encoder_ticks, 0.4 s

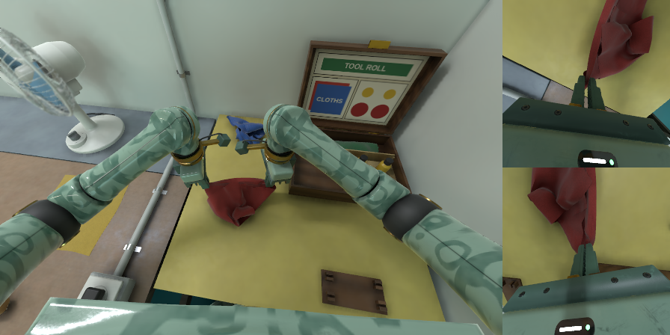R joints 54 12 -56 97 100 -136 11, 448 -32 852, -1 9 -100, 97 24 1, 2. L joints 46 30 -47 111 104 -136 30, 436 149 851, 1 -8 -100, -98 -21 1, 8. Torso joints 303. Base. Head 3 54. Camera 153 4 1329, 58 3 -81, 5 -100 0
2657,2190,1415,3157,3188,498,2170,2,2573,2394,1512,3313,3230,501,2389,8,303,0,0,2048,2081,2667

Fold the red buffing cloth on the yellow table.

2679,2192,1413,3196,3170,479,2267,0,2594,2383,1530,3325,3221,472,2355,6,303,0,0,2048,2083,2666
